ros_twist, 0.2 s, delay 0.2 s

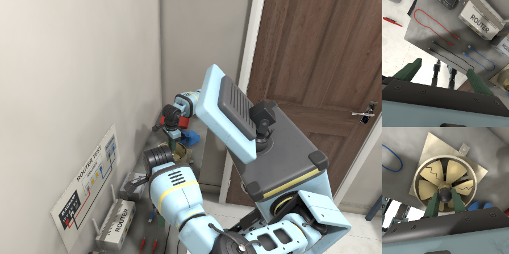R 357 -421 92, -1 0 -100, 36 -93 0, 30. L 468 85 264, 0 0 -100, 0 -100 0, 110. Base. Camera 504 604 946, -19 -80 -57, -98 20 5

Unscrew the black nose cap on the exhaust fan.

right_twist: {linear: {x: 0.000, y: 0.000, z: 0.000}, angular: {x: 0.00, y: 0.00, z: -1.60}}
right_gripper: {position: 0.042}
left_twist: {linear: {x: 0.000, y: 0.000, z: 0.000}, angular: {x: 0.00, y: 0.00, z: 0.00}}
left_gripper: {position: 0.110}
cmd_vel: {linear: {x: 0.000, y: 0.000}, angular: {z: 0.00}}
